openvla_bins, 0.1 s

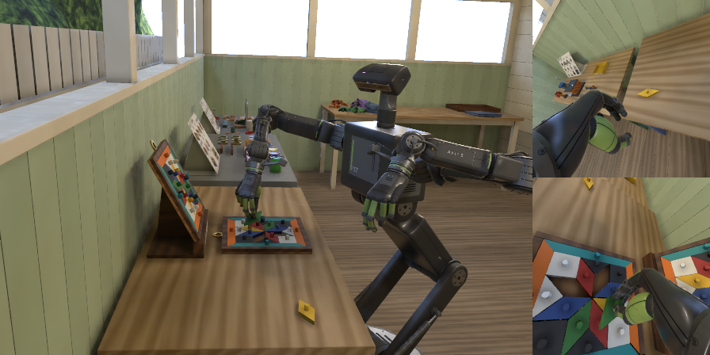R -46 124 1691, 4 92 40, -39 38 -84, 5, tips 15 36 124, 24 55 125, 6 57 125, -10 43 56, -22 42 51. L 285 120 1234, -4 96 27, 70 -17 70, 31, tips 15 -24 124, 24 -70 125, 6 -70 125, -10 -40 66, -21 -39 59. Base. Camera 666, 3 -96 -27

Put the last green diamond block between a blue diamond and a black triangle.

133 131 116 129 117 125 0 128 128 128 128 128 128 128 128 128 128 128 128 128 128 128 128 128 128 128 128 128 82 128 128 128 128 128 128 128 128 128 128 128 128 128 128 128 128 128 128
